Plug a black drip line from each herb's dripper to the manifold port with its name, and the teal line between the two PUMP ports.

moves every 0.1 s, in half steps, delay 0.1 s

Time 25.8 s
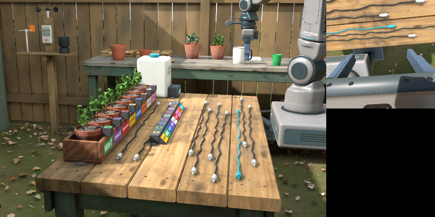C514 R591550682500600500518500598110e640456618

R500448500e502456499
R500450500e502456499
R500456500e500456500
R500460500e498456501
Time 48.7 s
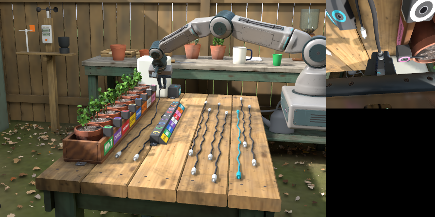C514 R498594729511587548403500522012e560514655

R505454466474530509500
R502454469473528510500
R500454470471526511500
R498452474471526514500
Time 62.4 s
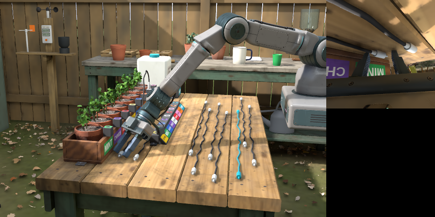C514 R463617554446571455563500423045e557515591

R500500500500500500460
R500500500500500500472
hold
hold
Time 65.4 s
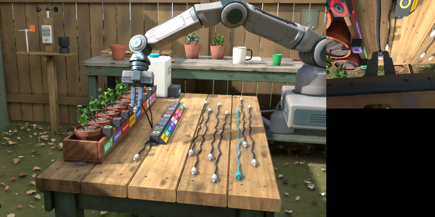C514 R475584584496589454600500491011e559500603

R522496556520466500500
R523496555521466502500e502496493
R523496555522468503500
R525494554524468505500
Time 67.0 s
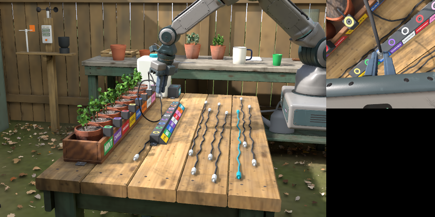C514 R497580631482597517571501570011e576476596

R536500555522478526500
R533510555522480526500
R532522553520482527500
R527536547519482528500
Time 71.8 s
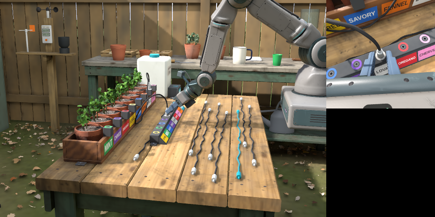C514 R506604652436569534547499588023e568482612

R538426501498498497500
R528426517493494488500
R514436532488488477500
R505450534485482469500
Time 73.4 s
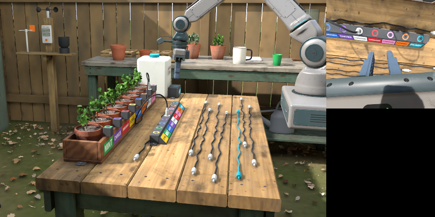C514 R513572675496600500492499600029e589470656

R502500543503470473500
R502500543505470474500
R501500544507470475503
R501500544508468477500
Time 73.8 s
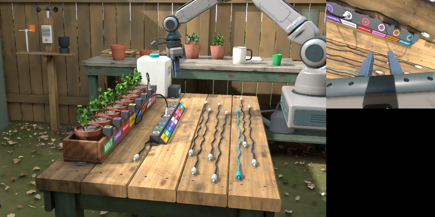C514 R514572684514599504470500596032e582478659

R499502543509468478500
R501508542510468480500
R501514539511466482500
R500518537511466482500
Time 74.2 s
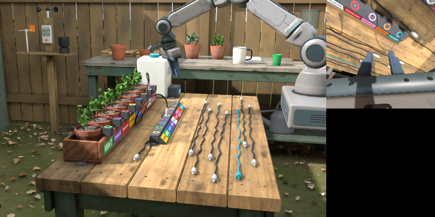C514 R514574693526595516449500586032e577485660

R499522533512466483503
R500526530512466486500
R500528527512464486500
R499528526513464488500
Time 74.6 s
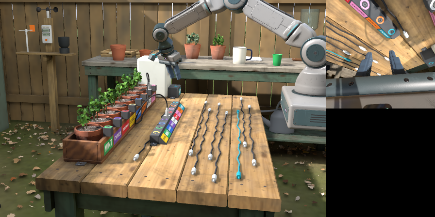C514 R514578699530591528432500573035e573489659

R497530527513464488500
R499528526513464490500
R499528526514464492500
R499528523512462493500
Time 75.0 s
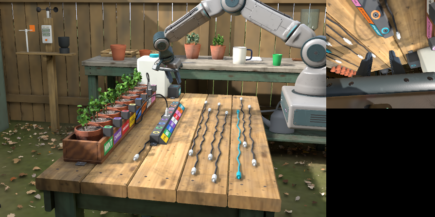C514 R513584704528585544415500553035e571492657

R498528524512462493500
R498526524514462495500
R498526524513464498500
R498526521512462499500
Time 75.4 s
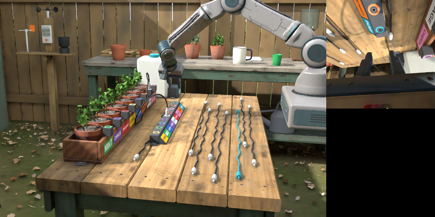C514 R513591710515579560403500525035e570491655

R499526523510462497500
R498526521512462499500
R497528522512462499500
R495536524510464500500
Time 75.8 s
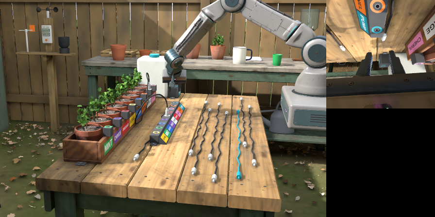C514 R512596714501574567400500502035e570490653

R497542527508468501500
R498544524506480501500
R497536520503492500500
R498522511500498500500
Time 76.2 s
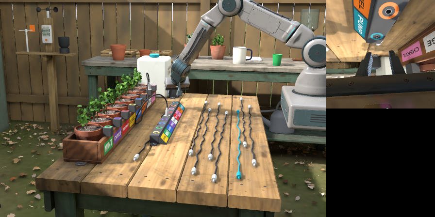C514 R512604719488571570401500483035e567493652

R499508506
hold
hold
R498504514
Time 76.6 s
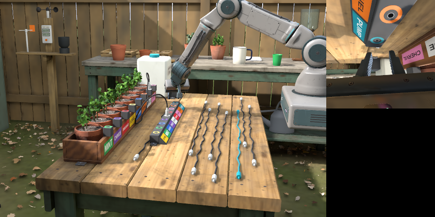C514 R511606720488571570402500482035e566496653

R496510528
R494524542500502500500
R492534546500502500500
R494540539500502500500
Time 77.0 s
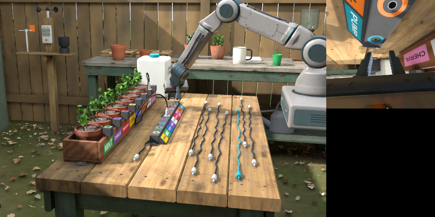C514 R510610727488571570401500483035e566502657

R497538527500502500500
R498532514
R498524507
R500514503
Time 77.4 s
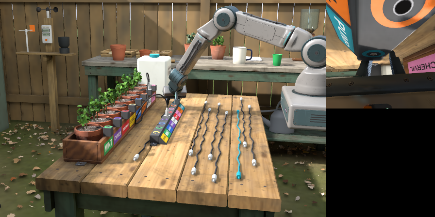C514 R509617731489571570401500485035e564509660

hold
hold
hold
hold
R500502500500500500465
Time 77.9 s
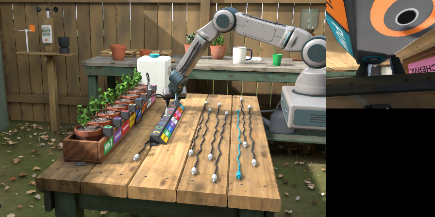C514 R509618731489571570401500484035e564509660

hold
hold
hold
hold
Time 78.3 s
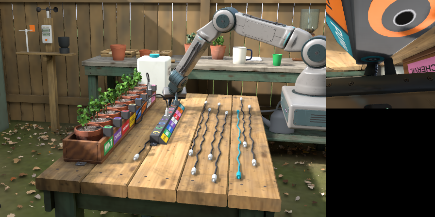C514 R509618731489570570401500484012e564509660

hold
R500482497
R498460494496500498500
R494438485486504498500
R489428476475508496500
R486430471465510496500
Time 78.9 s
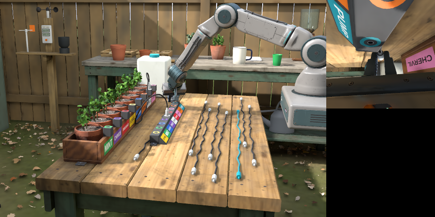C514 R509611730490573567401500485014e567504661

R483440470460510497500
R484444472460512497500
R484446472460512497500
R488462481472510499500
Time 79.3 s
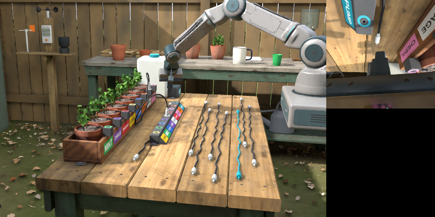C514 R505596723497590544400500494000e577497672

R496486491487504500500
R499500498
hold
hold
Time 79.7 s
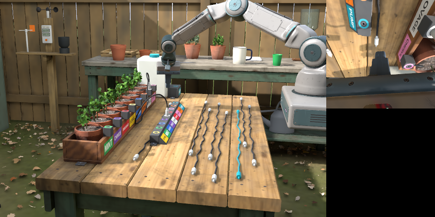C514 R504592721499593536400500497000e578497674

hold
R505504496507500500500
R508508494516500501500
R510512490526498501500
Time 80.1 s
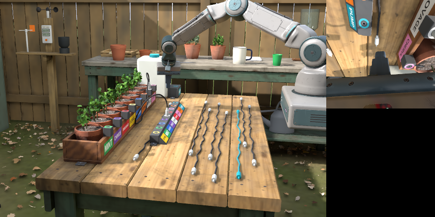C514 R505593721499591540400500497000e577496671

R513514490533496501513
R516520488538494501500
R516522491538490504529
R514532495532484503500
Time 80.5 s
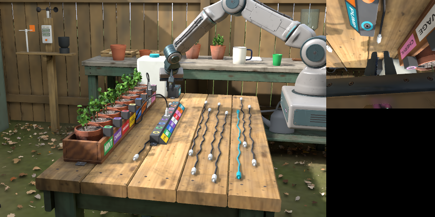C514 R507597719496580559400500493028e573493662

R510540503524478502500
R506544508513482500500
R503538510506490501500
R500522510
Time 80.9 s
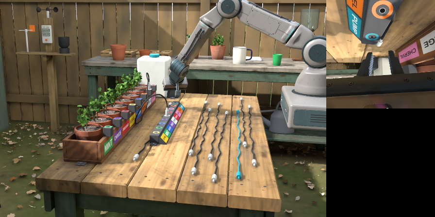C514 R509605720487571569402500481032e566495652

hold
hold
hold
hold
R497504512
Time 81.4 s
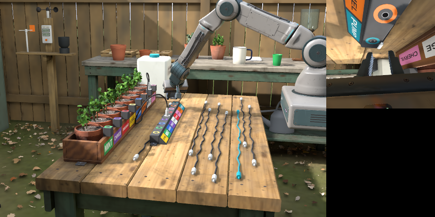C514 R509607721486571569402500480032e565497652

R495510526
R494524542
R492534546
R491538539
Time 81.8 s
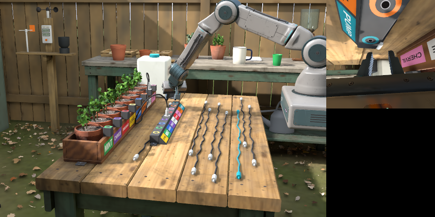C514 R508611728486571569402500481032e565503657

R495536526
R498530514
R499522506
R498512501
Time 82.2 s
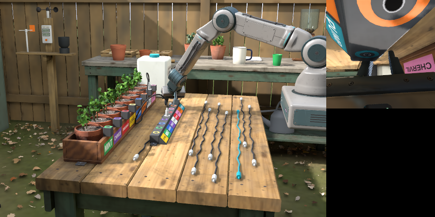C514 R507617732486571569402500481032e564509659

hold
hold
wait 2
R500504500499498498468
hold
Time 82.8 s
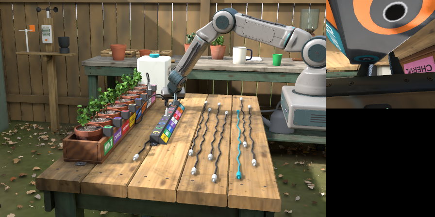C514 R507618732486571569402500480032e563510659

hold
hold
hold
hold
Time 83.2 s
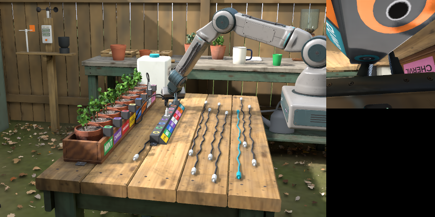C514 R507618732485571569402500479018e563510659

hold
hold
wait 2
R502484499
R498462494499504498500
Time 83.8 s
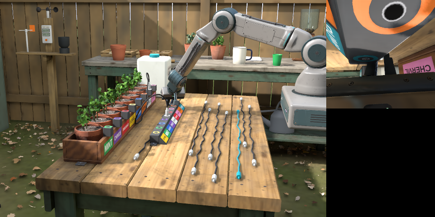C514 R507618732485571569402500479012e563510659

R491436482490510497500
R486426471480516497500
R483426468473520497500
R483434468469522498500
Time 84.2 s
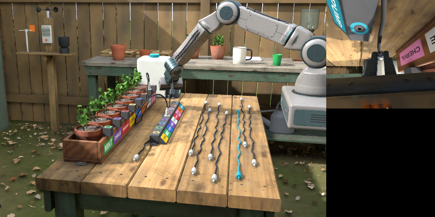C514 R505605727492577564401500487012e567502661

R482440466466524498500
R481440467467524499500
R481440467466524501500
R482440466467524502500
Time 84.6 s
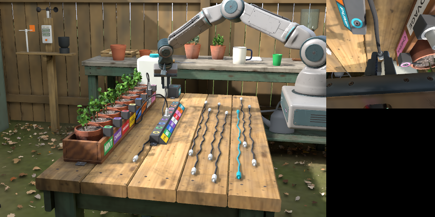C514 R500590720503591542400500506012e573499668

R483440468468524504500
R483440470469524505500
R485440469468524507500
R486442468469524508500
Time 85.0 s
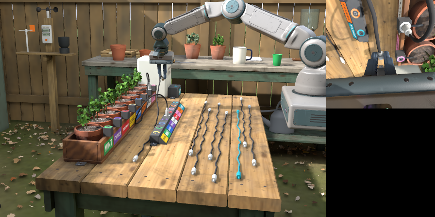C514 R497578713504598519403500523012e574500671

R488442467469524508500
R488442467470524510500
R489442468470524513500
R488442467471524514500
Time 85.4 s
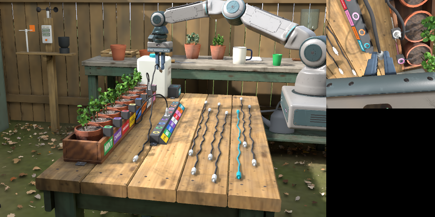C514 R495567707500600500407500537012e575501672

R485448464471524514500
R482460459471524514500
R477480455472524516500
R475498453472524519500e531484525
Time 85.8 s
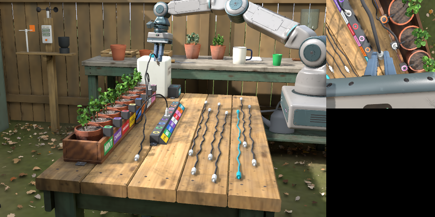C514 R491557699488597480415500552012e578499674

R475520453473524520500e538486531
R480536460474524522500
R485546464477524522500
R488550467478524524500
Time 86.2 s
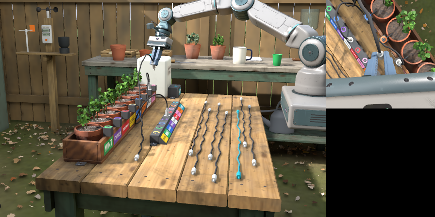C514 R486563689468588465427500568012e587495682

R488552467478524524500
R486554471478524524500
R476560481482520523500
R466566488485516521500
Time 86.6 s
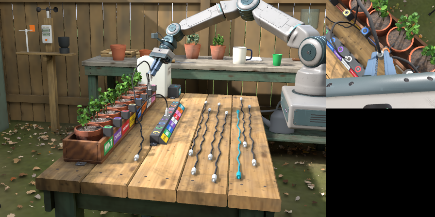C514 R484573684450577460438500578012e593496687

R465556496491510512500
R471540501
R484518502
R494508499
